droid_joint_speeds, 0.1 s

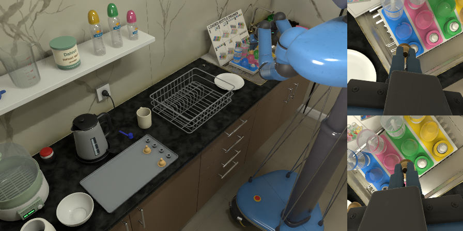R joints 0 47 72 -2 -91 4, 773 -226 190, 48 -3 -88, -8 -100 -1, 9. L joints -27 47 72 -6 -91 11, 705 -82 191, 47 -11 -88, -25 -97 -1, 9. Torso joints 670. Base. Camera -725 1074 1152, 69 -28 -66, -39 -92 -1

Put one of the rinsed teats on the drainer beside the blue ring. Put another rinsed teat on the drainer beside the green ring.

[0.00, 0.01, -0.01, -0.02, -0.03, -0.02, 0.92, -0.01, 0.00, 0.00, -0.01, -0.01, 0.01, 0.93, 0.000, 0.002, -0.063, -0.16]
